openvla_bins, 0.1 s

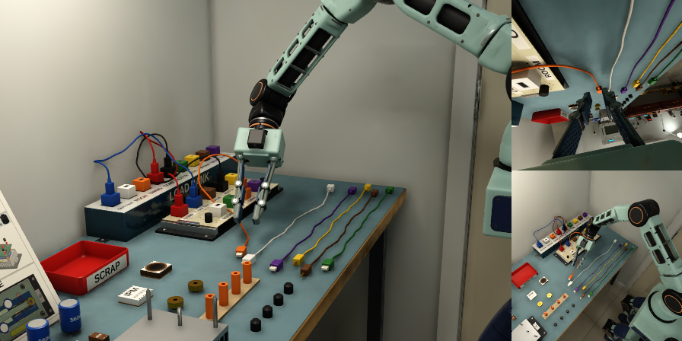R -16 82 1278, -16 86 -48, 97 6 -22, 26. Base. Camera 479, -1 -96 -27

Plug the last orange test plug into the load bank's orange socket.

128 130 128 128 128 127 48 128 128 128
